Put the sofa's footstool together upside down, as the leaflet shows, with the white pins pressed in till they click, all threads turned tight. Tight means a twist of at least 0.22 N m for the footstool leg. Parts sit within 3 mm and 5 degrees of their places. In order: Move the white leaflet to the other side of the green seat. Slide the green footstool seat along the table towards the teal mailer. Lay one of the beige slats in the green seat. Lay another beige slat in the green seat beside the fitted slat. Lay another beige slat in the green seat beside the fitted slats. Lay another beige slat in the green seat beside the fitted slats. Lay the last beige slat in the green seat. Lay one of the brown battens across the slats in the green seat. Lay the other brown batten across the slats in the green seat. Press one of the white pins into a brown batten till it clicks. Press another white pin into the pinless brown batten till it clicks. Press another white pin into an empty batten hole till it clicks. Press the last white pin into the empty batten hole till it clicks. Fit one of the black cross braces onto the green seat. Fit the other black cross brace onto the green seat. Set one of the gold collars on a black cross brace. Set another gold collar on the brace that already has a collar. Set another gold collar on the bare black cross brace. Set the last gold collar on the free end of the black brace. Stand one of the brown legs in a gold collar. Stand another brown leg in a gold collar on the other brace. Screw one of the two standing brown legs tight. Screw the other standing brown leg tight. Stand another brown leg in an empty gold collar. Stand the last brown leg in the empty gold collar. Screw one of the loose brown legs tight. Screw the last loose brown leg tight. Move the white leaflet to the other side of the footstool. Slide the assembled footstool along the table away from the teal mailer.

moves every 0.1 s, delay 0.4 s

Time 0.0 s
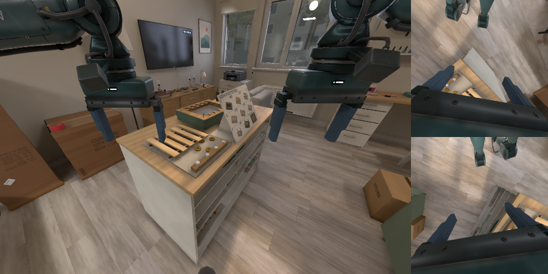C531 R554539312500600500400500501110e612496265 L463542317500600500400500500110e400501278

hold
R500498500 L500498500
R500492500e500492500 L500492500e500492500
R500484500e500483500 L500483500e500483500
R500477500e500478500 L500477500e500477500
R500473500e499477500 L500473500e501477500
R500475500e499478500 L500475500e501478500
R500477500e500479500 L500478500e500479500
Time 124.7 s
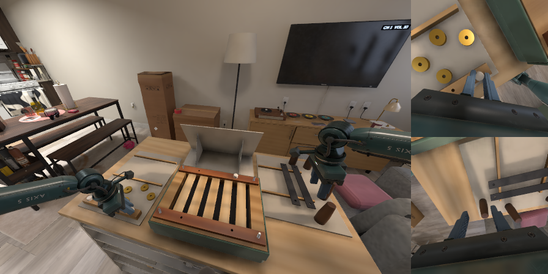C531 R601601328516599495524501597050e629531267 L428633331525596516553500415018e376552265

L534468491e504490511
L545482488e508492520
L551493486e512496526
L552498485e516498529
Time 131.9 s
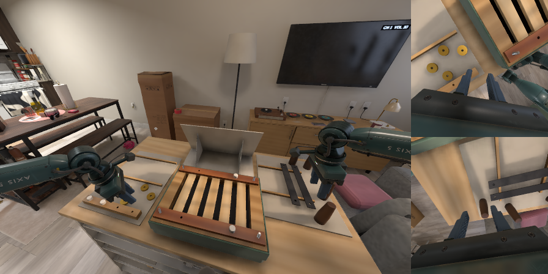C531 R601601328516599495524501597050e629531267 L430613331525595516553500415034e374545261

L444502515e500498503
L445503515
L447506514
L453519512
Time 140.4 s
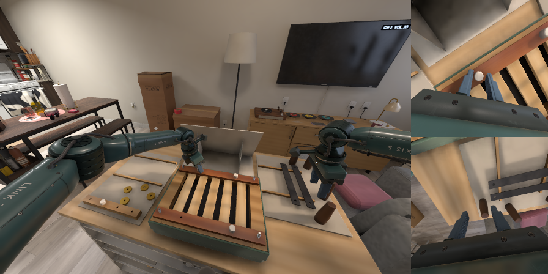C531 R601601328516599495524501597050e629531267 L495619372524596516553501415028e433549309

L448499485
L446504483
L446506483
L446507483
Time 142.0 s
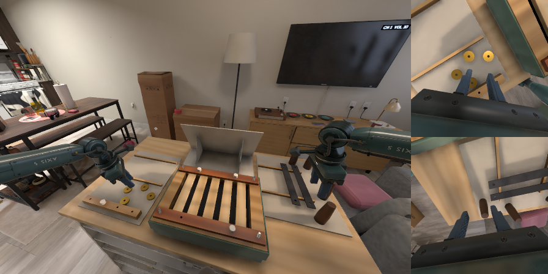C531 R601601328516599495524501597050e629531267 L421618349524596516553501415034e381546275

L468519490
L485523496e500503499
L496517499500500500500e502501505
hold
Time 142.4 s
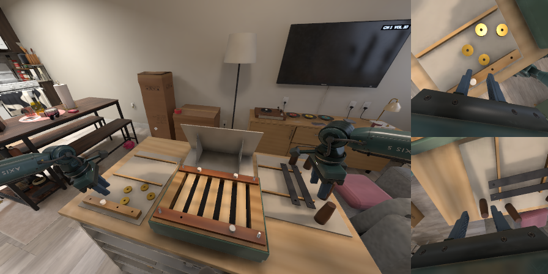C531 R601601328516599495524501597050e629531267 L396622341524596515552500415034e374547262

hold
hold
hold
L500509500500499500500
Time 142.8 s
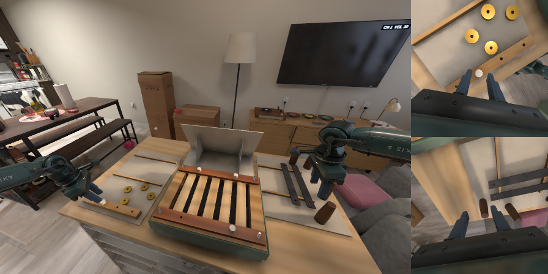C531 R601601328516599495524501597050e629531267 L392629340525596515552500415034e374549262

L500519499
L500521499
L500516500
L501509500
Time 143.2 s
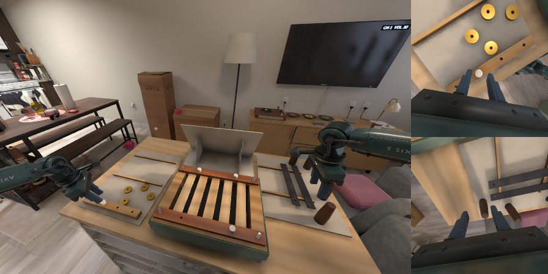C531 R601601328516599495524501597050e629531267 L392630340525596515553500415034e374549262

hold
hold
L500500500500500500466
hold
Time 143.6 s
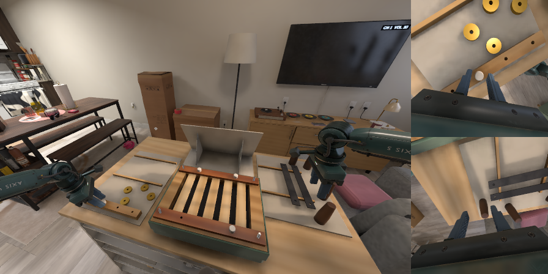C531 R601601328516599495524501597050e629531267 L392637340525596515553500415034e375551264

hold
hold
hold
hold
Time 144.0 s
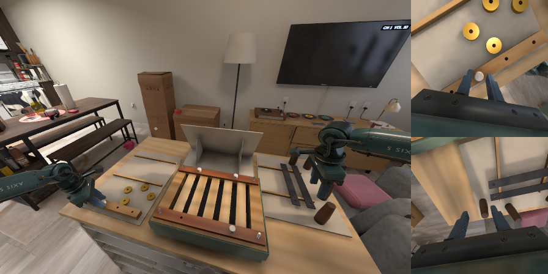C531 R601601328516599495524501597050e629531267 L392637340525596515553500415021e375551264

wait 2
R501503504501495500496 L500485500
R502506509501490499500 L500470500
R504509512501485499500 L501456499
R505511514501482498500 L505450498
R504511515501480498500 L517452495
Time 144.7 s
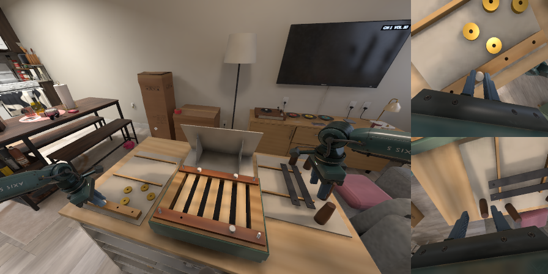C531 R601601328516599495524501597050e629531267 L392637340525596515553500415018e375551264

R504511516501480498500 L530460491
R504511516501481499500 L542475488
R504511516501481499500 L549488486
R504511516501481498500 L552495485
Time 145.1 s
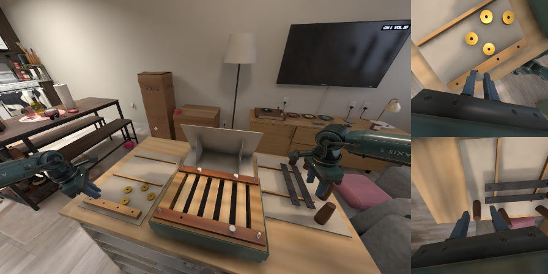C531 R603605332518598500505499600046e628532269 L393621339525596516553500415018e373547259

R504510516501480498500e498502503 L553497485e502496507
R504510515501480498500e497502505 L554498484e505495511
R504511515501481499500e497503505 L554497484
R503511515501481499500e497503505 L553497485
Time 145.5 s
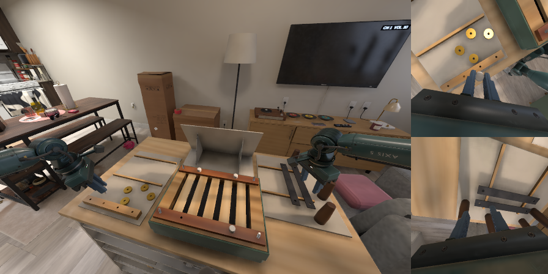C531 R604609339519598506476499597046e626533272 L409609335524596515553500415018e372544256

R503511515502481498500 L552497485
R503511516502480498500 L552497484
R503511516501480499500 L553498484
R504511516501481499500 L553498485
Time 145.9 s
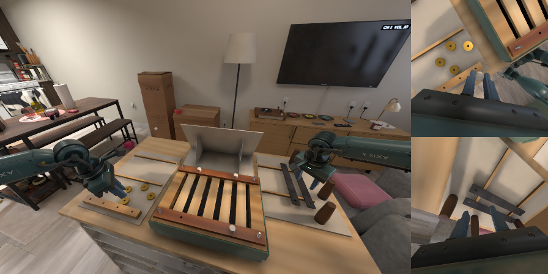C531 R606614346519597513446499584046e624534275 L435607328524596516553500415018e375542263

R504511515501481498500 L553498485e526495537
R503511515501481498500 L551501485e528497536
R503511515501481498500 L546507486e531500534
R503515515501481498500 L530516490500500499500
